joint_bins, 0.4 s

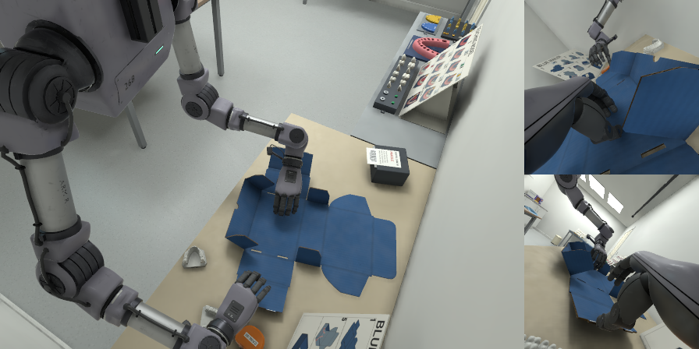R joints -1 25 76 104 -79 -102, 378 -227 67, 16 61 -78, 19 76 63, 64, tips 12 3 124, 24 82 125, 5 82 125, -14 82 122, -35 82 109. L joints 2 -4 83 51 -83 -89, 387 71 23, 2 -31 -95, -10 95 -31, 24, tips 16 -28 124, 22 -67 125, 5 -67 125, -13 -68 121, -33 -69 110. Torso joints 651. Base. Camera 479 -512 944, -16 59 -79, 96 29 3

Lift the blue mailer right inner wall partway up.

116 126 166 121 140 153 130 130 133 128 128 128 128 128 128 128 128 128 128 128 128 128 128 128 128 128 128 128 139 128 128 128 128 128 128 128 128 128 128 128 128 128 128 128 128 128 128 128
